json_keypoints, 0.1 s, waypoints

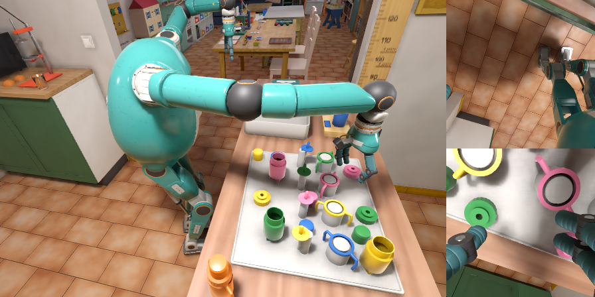R 577 -481 976, 4 3 -100, -17 99 3, 61, tips 0 -40 145, 12 39 147, -12 38 147. L 329 331 1098, 0 -1 -100, 0 -100 1, 126, tips 0 75 145, 12 -74 147, -12 -74 147. Base. Camera 178 -961 1475, 5 79 -61, 99 -11 -6
{"right": {"points": [572.9, -484.6, 1096.1, 584.0, -520.9, 975.2, 570.4, -440.6, 977.3], "thumb": [0.0, -39.9, 145.5], "index": [11.5, 38.9, 147.0], "middle": [-11.5, 38.4, 146.7]}, "left": {"points": [329.3, 331.3, 1217.9, 329.3, 257.6, 1098.3, 329.3, 403.7, 1097.5], "thumb": [0.0, 75.1, 145.4], "index": [11.5, -74.0, 146.6], "middle": [-11.5, -74.0, 146.6]}, "base": [0.0, 0.0, 0.000]}

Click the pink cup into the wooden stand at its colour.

{"right": {"points": [511.9, -444.3, 1098.0, 538.8, -474.0, 977.7, 489.6, -408.6, 978.4], "thumb": [0.0, -40.5, 145.3], "index": [11.5, 39.3, 147.0], "middle": [-11.5, 38.0, 146.7]}, "left": {"points": [329.1, 330.4, 1217.9, 329.2, 257.2, 1097.9, 329.2, 403.3, 1097.8]}, "base": [-0.1, 0.0, 0.000]}
